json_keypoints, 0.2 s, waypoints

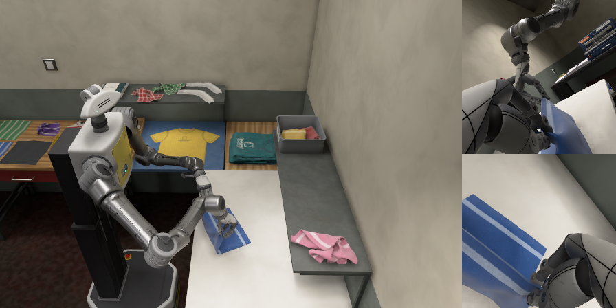R 581 -145 135, -28 -14 -95, 85 42 -31, 0, tips 17 41 135, 26 54 136, 4 53 136, -11 51 132. L 487 59 135, 23 -53 -82, -34 74 -57, 0, tips 18 -45 134, 28 -58 137, 7 -58 136, -11 -54 129. Base. Camera 633 -1286 1485, -1 80 -61, 100 1 0
{"right": {"points": [614.4, -128.2, 249.5, 572.6, -148.8, 138.5, 589.7, -140.5, 132.3], "thumb": [17.0, 41.4, 134.8], "index": [25.8, 53.8, 135.6], "middle": [3.9, 52.5, 135.9], "ring": [-11.3, 51.3, 131.5]}, "left": {"points": [458.9, 121.7, 233.2, 483.5, 66.1, 129.2, 490.3, 51.3, 140.7], "thumb": [17.6, -44.7, 134.1], "index": [27.9, -57.7, 136.7], "middle": [7.1, -57.8, 135.9], "ring": [-11.3, -53.7, 129.1]}, "base": [0.0, 0.0, 0.000]}

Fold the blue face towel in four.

{"right": {"points": [636.1, -115.7, 237.4, 591.2, -138.1, 127.9, 608.1, -129.9, 121.1], "thumb": [21.2, 75.5, 118.2], "index": [19.6, 34.0, 126.2], "middle": [5.4, 41.8, 129.8], "ring": [-11.3, 51.9, 131.2]}, "left": {"points": [473.9, 131.5, 222.2, 499.4, 76.3, 118.3, 506.4, 61.6, 129.8], "thumb": [21.6, -75.7, 118.1], "index": [20.3, -36.6, 127.3], "middle": [5.4, -47.7, 130.2], "ring": [-11.3, -53.6, 129.1]}, "base": [-0.1, 0.0, 0.000]}
